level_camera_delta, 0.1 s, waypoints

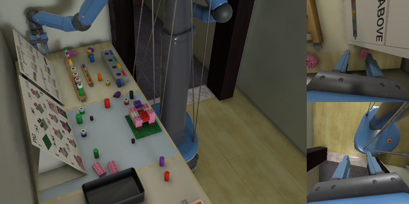R 172 968 1646, 13 98 -14, -72 0 -69, 46. L -652 1000 1549, 3 99 -16, -98 0 -18, 45. Base. Camera 1056, 0 67 75, 100 0 0

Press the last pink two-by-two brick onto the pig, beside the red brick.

R501500500 L496500498499502500500 B500500500
